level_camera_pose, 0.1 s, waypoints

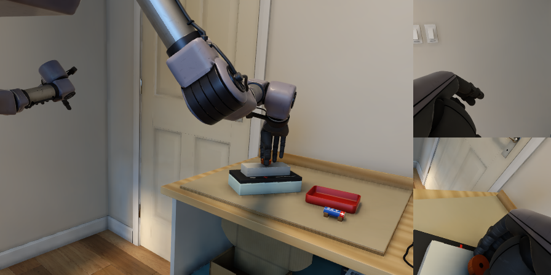R 192 249 955, 0 100 -1, 10 1 100, 24, tips 15 26 125, 22 65 126, 5 66 125, -12 62 122, -31 63 110. L -586 147 1309, 9 78 62, 87 24 -44, 96, tips 15 12 123, 26 -105 124, 5 -106 125, -16 -106 122, -40 -102 103. Base. Camera 1151, 1 20 98, 100 -5 0
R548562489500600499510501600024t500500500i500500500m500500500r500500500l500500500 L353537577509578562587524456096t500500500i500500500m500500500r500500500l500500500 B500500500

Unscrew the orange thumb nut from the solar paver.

R548562489500600499461501592007t501517495i499492497m500496498r500498500l500499500
